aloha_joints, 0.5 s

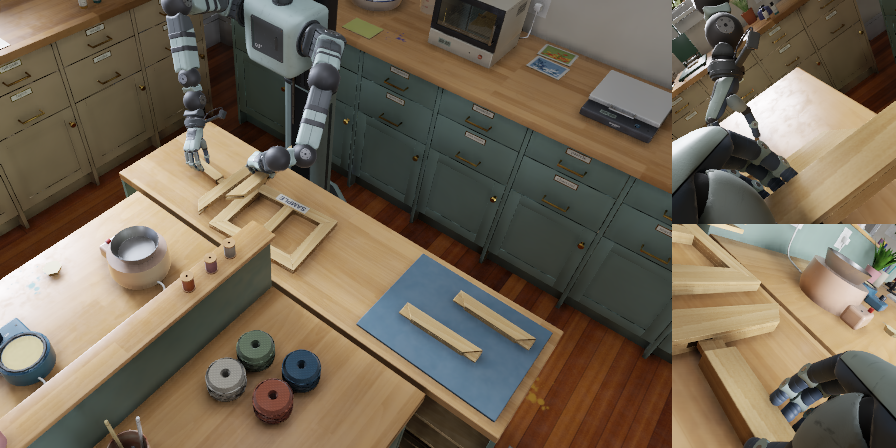R joints 117 -6 30 97 2 19 -5, 521 84 23, -3 34 -94, 93 35 9, 28, tips 15 21 105, 18 64 106, 3 60 105, -11 56 102. L joints 114 35 -1 62 -66 -73 -52, 469 304 91, -30 -9 -95, -3 100 -8, 34, tips 13 -14 105, 18 -60 105, 4 -60 105, -11 -60 102. Torso joints 733. Base. Camera 1421 1246 1303, -56 -39 -73, -62 78 6
[1.989, 0.614, -0.016, 1.080, -1.157, -1.266, -0.901, 0.42, 0.013, -0.014, 0.105, 0.018, -0.060, 0.105, 0.004, -0.060, 0.105, -0.011, -0.060, 0.102, 2.038, -0.101, 0.530, 1.691, 0.032, 0.335, -0.088, 0.35, 0.015, 0.021, 0.105, 0.018, 0.064, 0.106, 0.003, 0.060, 0.105, -0.011, 0.056, 0.102, 0.733, 0.000, 0.000, 0.000]

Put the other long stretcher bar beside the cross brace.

[1.988, 0.615, -0.012, 1.078, -1.156, -1.268, -0.900, 0.22, 0.014, -0.028, 0.102, 0.018, -0.052, 0.104, 0.004, -0.057, 0.104, -0.011, -0.058, 0.101, 2.025, -0.088, 0.500, 1.673, -0.041, 0.281, -0.179, 0.17, 0.013, 0.027, 0.103, 0.018, 0.055, 0.105, 0.004, 0.058, 0.104, -0.011, 0.054, 0.102, 0.733, 0.000, 0.000, 0.000]
